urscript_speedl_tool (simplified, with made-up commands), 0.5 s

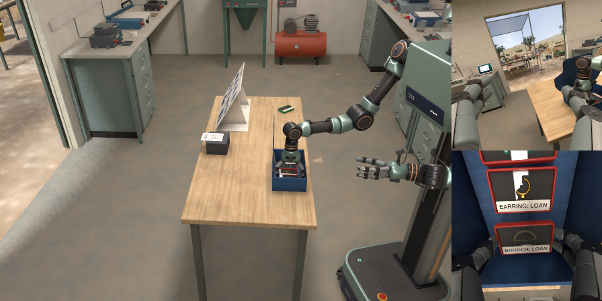R 259 1114 1398, -1 99 -16, 99 0 -11, 85, tips 0 -54 145, 12 48 146, -12 48 147. L 448 811 1074, -96 0 29, 28 28 92, 115, tips 0 67 145, 12 -66 146, -12 -66 146. Base. Camera 1955, -2 56 83, 100 4 0

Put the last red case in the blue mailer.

right: speedl(in_tool([0.007, -0.001, 0.037, 0.00, 0.00, 0.00]), a=5)
right: rq_move(114)
right: set_thumb([0.000, 0.000, 0.000])
right: set_index([0.000, 0.000, 0.000])
right: set_middle([0.000, 0.000, 0.000])
left: speedl(in_tool([0.000, 0.000, 0.000, 0.00, 0.00, 0.00]), a=5)
left: rq_move(20)
left: set_thumb([0.000, 0.000, 0.000])
left: set_index([0.000, 0.000, 0.000])
left: set_middle([0.000, 0.000, 0.000])
set_base([0.000, 0.000, 0.000])
